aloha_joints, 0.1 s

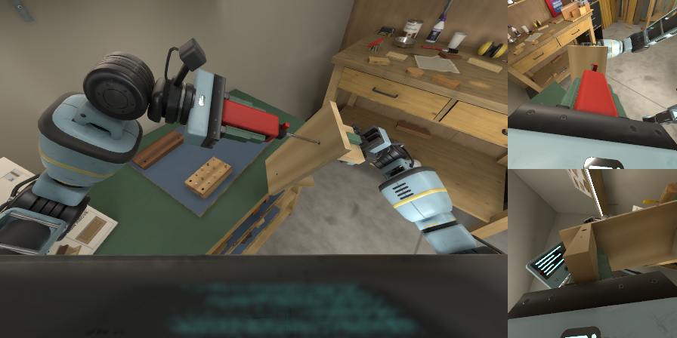R joints 37 34 -22 82 -26 83 -7, 437 -192 286, -16 89 42, 18 44 -88, 18. L joints 63 28 -38 124 82 -69 -30, 380 -7 369, 15 -89 -43, -91 5 -42, 42. Torso joints 514. Base. Head 0 50. Camera 95 0 584, 64 0 -77, 0 -100 0
[1.108, 0.495, -0.656, 2.171, 1.431, -1.196, -0.524, 0.38, 0.647, 0.597, -0.377, 1.437, -0.453, 1.454, -0.126, 0.16, 0.514, 0.000, 0.000, 0.000, -0.001, 0.873]

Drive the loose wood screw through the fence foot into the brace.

[1.107, 0.473, -0.687, 2.165, 1.387, -1.188, -0.519, 0.29, 0.633, 0.582, -0.378, 1.477, -0.445, 1.408, -0.115, 0.00, 0.514, 0.000, 0.000, 0.000, -0.001, 0.873]
